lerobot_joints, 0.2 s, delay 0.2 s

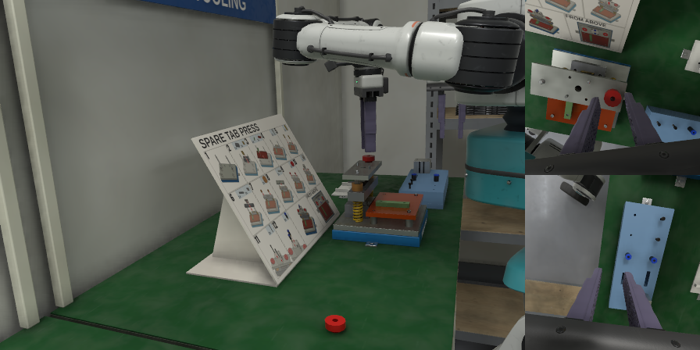R joints 101 71 -91 124 -81 96 -61, 360 -301 177, 0 0 -100, 91 42 0, 34. L joints 99 13 -89 95 99 -93 -53, 414 0 185, 0 0 -100, 71 -70 0, 39. Torso joints 332. Base. Camera -244 907 370, 74 -64 -22, -66 -75 -6
{"right_j1.pos": 101.5, "right_j2.pos": 71.1, "right_j3.pos": -90.8, "right_j4.pos": 124.2, "right_j5.pos": -81.2, "right_j6.pos": 96.3, "right_j7.pos": -61.1, "right_grip.pos": 27, "left_j1.pos": 99.2, "left_j2.pos": 13.5, "left_j3.pos": -88.6, "left_j4.pos": 94.9, "left_j5.pos": 99.4, "left_j6.pos": -92.7, "left_j7.pos": -52.8, "left_grip.pos": 30, "t1.pos": 332.2, "forward.pos": 0.0, "left.pos": 0.0, "turn_left.pos": 0.0}

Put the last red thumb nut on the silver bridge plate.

{"right_j1.pos": 101.5, "right_j2.pos": 71.1, "right_j3.pos": -90.8, "right_j4.pos": 124.2, "right_j5.pos": -81.2, "right_j6.pos": 96.3, "right_j7.pos": -61.1, "right_grip.pos": 27, "left_j1.pos": 101.5, "left_j2.pos": 13.2, "left_j3.pos": -86.3, "left_j4.pos": 93.4, "left_j5.pos": 101.7, "left_j6.pos": -95.5, "left_j7.pos": -53.3, "left_grip.pos": 30, "t1.pos": 332.2, "forward.pos": 0.0, "left.pos": -0.1, "turn_left.pos": 0.0}
